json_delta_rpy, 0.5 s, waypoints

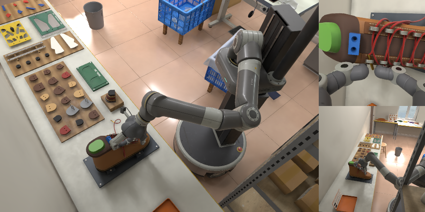R 737 327 196, 58 14 -80, -70 -42 -58, 8, tips 0 -17 158, 30 125 157, 0 14 160, -30 125 157. Base. Camera 701 771 1128, -16 -55 -82, -98 21 5

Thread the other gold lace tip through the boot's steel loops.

{"arm": {"position": {"x": 2.9, "y": 1.6, "z": -3.2}, "rotation": {"roll": 0.1, "pitch": -0.1, "yaw": -0.1}, "grip": 0.02, "thumb": {"thumb_x": 0.0, "thumb_y": 3.5, "thumb_z": -0.5}, "index": {"index_x": 0.0, "index_y": -0.3, "index_z": 0.5}, "middle": {"middle_x": 0.0, "middle_y": -3.5, "middle_z": -0.2}, "ring": {"ring_x": 0.0, "ring_y": 0.3, "ring_z": -0.2}}}
